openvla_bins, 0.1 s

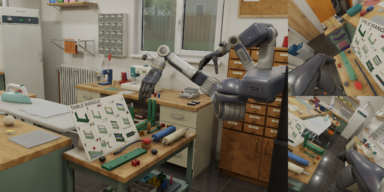R 400 -162 1799, -18 96 20, -77 -26 58, 96, tips 15 -12 123, 21 106 124, 4 106 125, -13 107 122, -28 104 102. L 16 -5 1500, -6 92 39, 55 -29 78, 96, tips 15 12 123, 21 -106 124, 4 -106 125, -13 -107 122, -28 -104 102. Base. Camera 644, 3 -97 -22

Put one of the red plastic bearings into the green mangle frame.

129 128 128 128 128 128 255 128 128 128 128 128 128 128 128 128 128 128 128 128 128 128 129 128 128 128 128 128 255 128 128 128 128 128 128 128 128 128 128 128 128 128 128 128 129 130 130
